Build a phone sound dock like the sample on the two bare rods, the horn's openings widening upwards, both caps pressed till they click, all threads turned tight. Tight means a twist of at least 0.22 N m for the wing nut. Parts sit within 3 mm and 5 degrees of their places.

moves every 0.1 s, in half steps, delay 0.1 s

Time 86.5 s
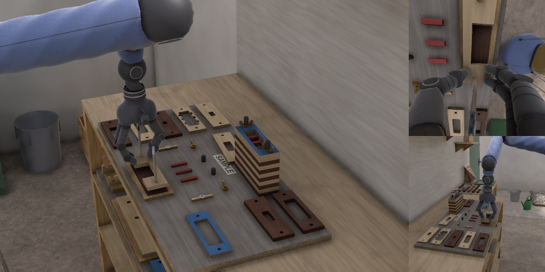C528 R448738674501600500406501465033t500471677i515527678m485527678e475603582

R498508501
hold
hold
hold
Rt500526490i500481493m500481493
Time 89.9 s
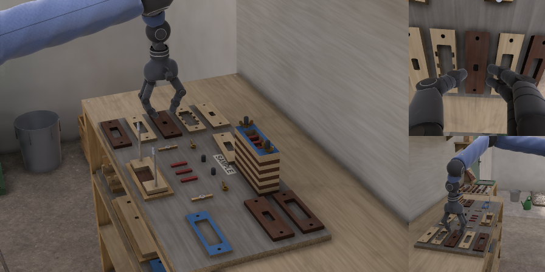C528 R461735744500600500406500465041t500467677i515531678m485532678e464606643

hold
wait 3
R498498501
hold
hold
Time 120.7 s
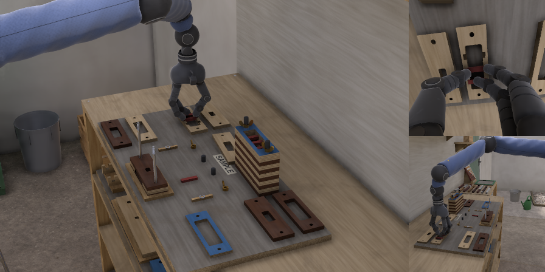C528 R481742752498600500402498481014t500476676i515523679m485503675e461615652

R496498502t500507497i500491497m500502500
Rt500503499i500497498m500511502
Rt500497500i500502499m500521503
Rt500495501i500504500m500522503
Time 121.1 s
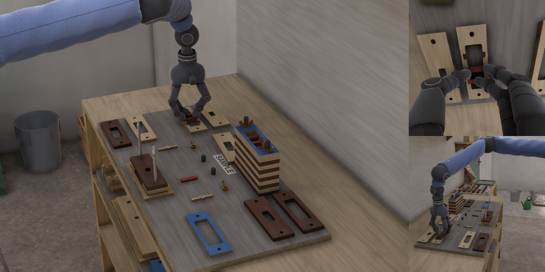C528 R481742752498600499402498481019t500476676i515524678m485512677e461615652

Rt500494501i500505500
Ri500503500
Rt500496500
hold
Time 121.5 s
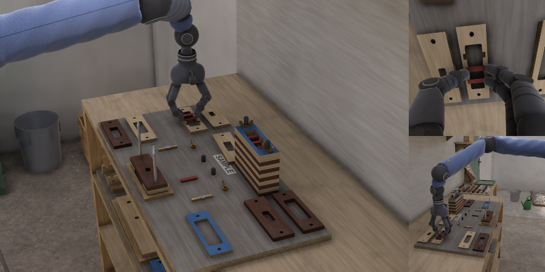C528 R481742752498600500402498481034t500471677i515527678m485527678e461615652

Rt500499500
Rt500501500
R497488493t500502500
R497474482
R499470455
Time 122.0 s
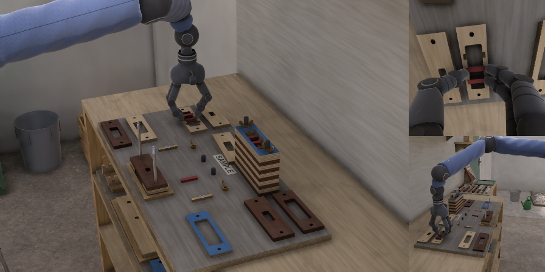C528 R481741751498600499402498481034t500471677i515527678m485527678e462614650

R499480423e530480430
R500490400500498500500e536482408
R499492392e534482402
R500492394
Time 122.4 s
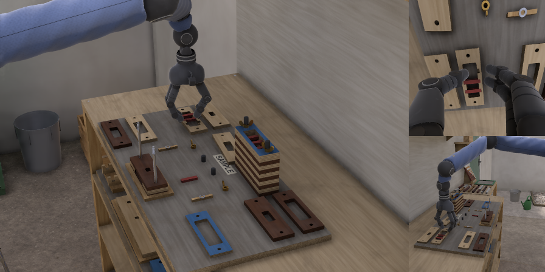C528 R481737735499600500402499480033t500471677i515527678m485527678e469608631

R496494396500500500500
R497494398
R498492395498498501500
R498492395e512486409
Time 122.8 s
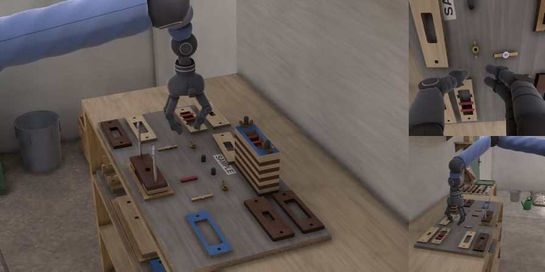C528 R481736713500600501402500480033t500471677i515527678m485527678e474606609

R498492395e509486406
R499492397e506490405
R498492395e503492402
R498492395500498500500e499492401
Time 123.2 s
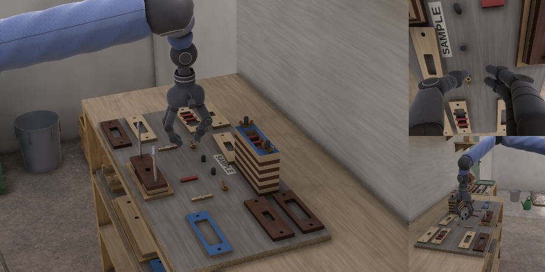C528 R481735690500600500402500479033t500471677i515527678m485527678e475602588

R498494395e495494403
R498494399
R498494406
R498502427497498499500
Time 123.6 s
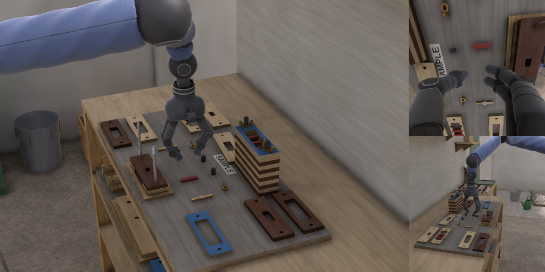C528 R481734668500600501402500478033t500471677i515527678m485527678e473601567

R499516460
R497520488498500501500
R497512499
hold
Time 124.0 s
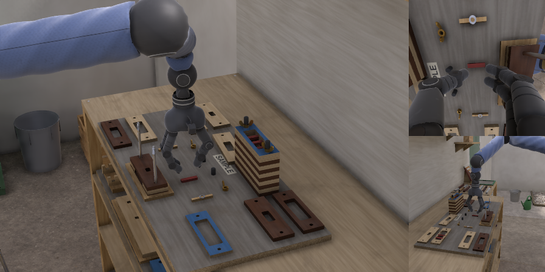C528 R482737660500600500402500478033t500471677i515527678m485527678e473603563

hold
hold
hold
hold
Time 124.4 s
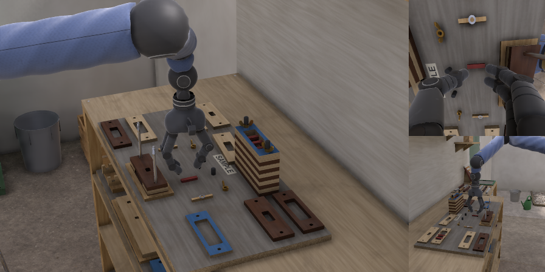C528 R482737660500600500402500478033t500471677i515527678m485527678e473603563

hold
R496496502
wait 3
R498512501
R498528501500502500500
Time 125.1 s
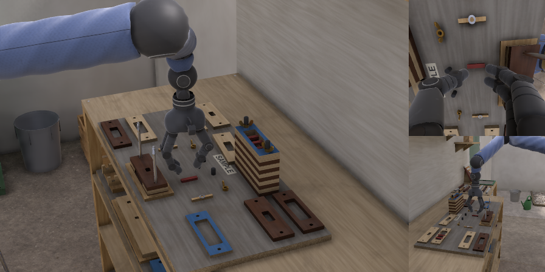C528 R481738660500600500402500478033t500471677i515527678m485527678e473603563

R498530501e505520507
R498522501
R496510502
hold
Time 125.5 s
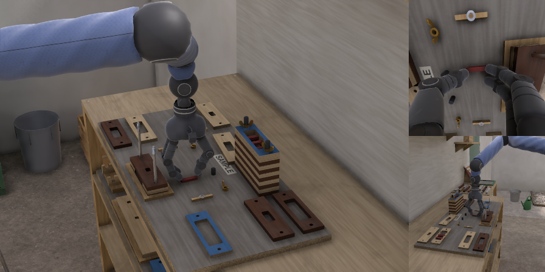C528 R481744660500600500402500479033t500471677i515527678m485527678e474606564

hold
R498496501
Rt500504500i500496500m500495500
Rt500505500i500495500m500494500
Rt500505500
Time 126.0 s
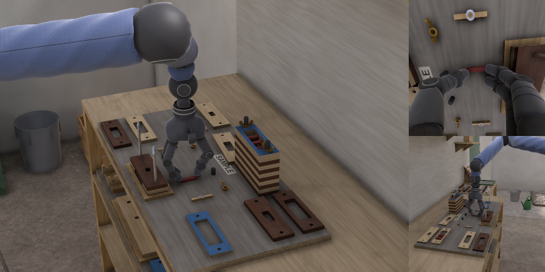C528 R481744660500600500402500479030t500473677i515526678m485525678e474606564

Rt500505500i500495500m500494500
Rt500505500i500495500m500494500
Rt500499500i500500499m500494500
Rt500499500i500500499m500494500
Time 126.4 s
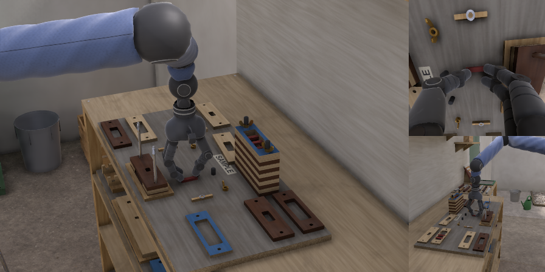C528 R481743660500600500402500479022t500476677i515523679m485518678e474606564

Rm500494499
Rm500494499
Rm500494500
hold
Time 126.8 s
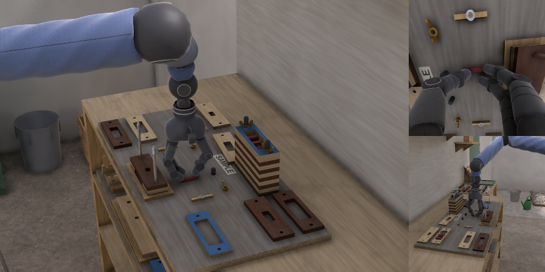C528 R481744660500600500402500479019t500476677i515523678m485512678e474606564

Rm500496500
Rt500505499i500498500m500499499
Rt500509497i500494499m500497498
Rt500512496i500492498m500495497
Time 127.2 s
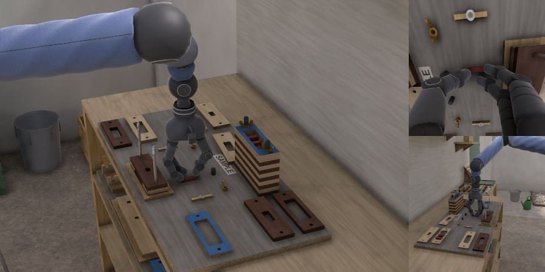C528 R481744660500600500402500479016t500476677i515524678m485508678e474606564

hold
hold
R498474505
R498452516
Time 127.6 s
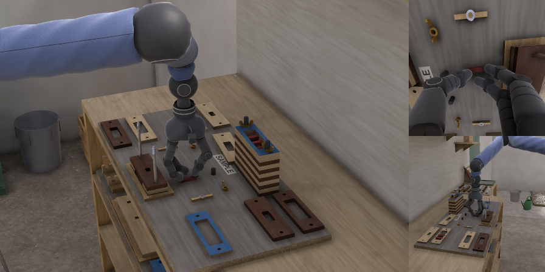C528 R481743660500600500402500479013t500479676i515526679m485503675e474605564

R500452552505500502500
R501472588509500507500e507500553
R504486611510502509500
R506492614510502509500
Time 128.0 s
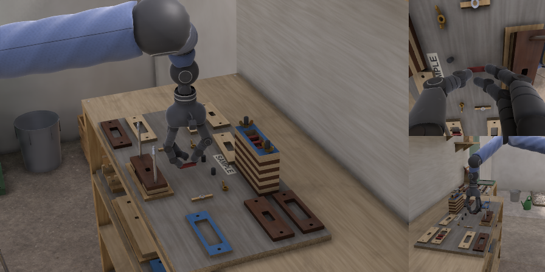C528 R482735673497600504402498479013t500479676i515526679m485503675e475603574

R503494613512502508500
R504492611512500508500
R502490611512500508500e505522569
R502492611512500508500e503522570
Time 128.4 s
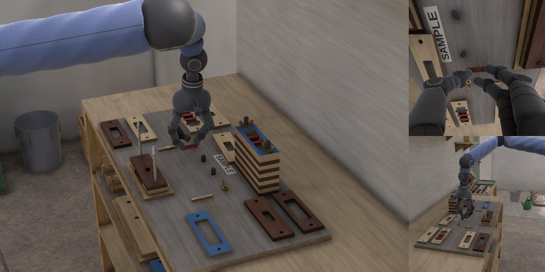C528 R483735697490599511402492479013t500479676i515526679m485503675e476608589

R503492613514502507500e501526571
R505494613514502507500
R504494611514502507500
R504492611511500506500
